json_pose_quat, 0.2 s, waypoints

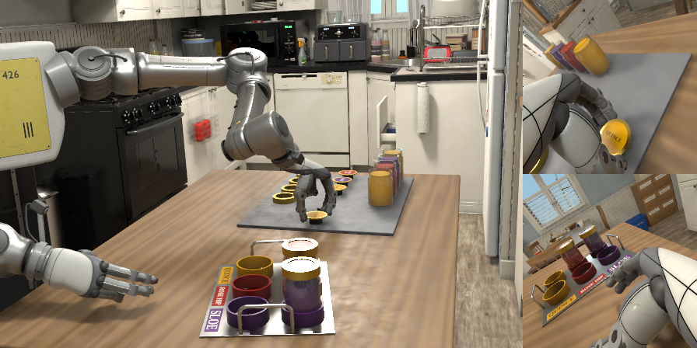R 624 99 45, -12 88 -47, 99 13 0, 76, tips 11 5 133, 25 97 135, 7 97 135, -11 44 71. L 530 573 34, 0 2 -100, 10 -99 -2, 49, tips 13 -18 134, 26 -83 136, 7 -84 135, -11 -43 70. Base. Camera 1614 -246 484, -82 51 -25, 54 84 -6
{"right": {"position": [0.624, 0.099, 0.045], "rotation": [0.389, -0.564, -0.645, -0.338], "gripper": 0.076, "thumb": [0.011, 0.005, 0.133], "index": [0.025, 0.097, 0.135], "middle": [0.007, 0.097, 0.135], "ring": [-0.011, 0.044, 0.071]}, "left": {"position": [0.530, 0.573, 0.034], "rotation": [0.011, -0.999, -0.051, 0.000], "gripper": 0.049, "thumb": [0.013, -0.018, 0.134], "index": [0.026, -0.083, 0.136], "middle": [0.007, -0.084, 0.135], "ring": [-0.011, -0.043, 0.070]}, "base": [0.000, 0.000, 0.000]}

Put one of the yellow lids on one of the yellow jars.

{"right": {"position": [0.624, 0.098, 0.045], "rotation": [0.387, -0.563, -0.646, -0.341], "thumb": [0.011, 0.006, 0.133], "index": [0.026, 0.097, 0.135], "middle": [0.007, 0.098, 0.135], "ring": [-0.011, 0.043, 0.071]}, "left": {"position": [0.531, 0.610, 0.089], "rotation": [0.010, -0.999, -0.050, -0.003], "gripper": 0.034, "thumb": [0.013, -0.023, 0.134], "index": [0.025, -0.082, 0.136], "middle": [0.007, -0.082, 0.135], "ring": [-0.011, -0.044, 0.067]}}
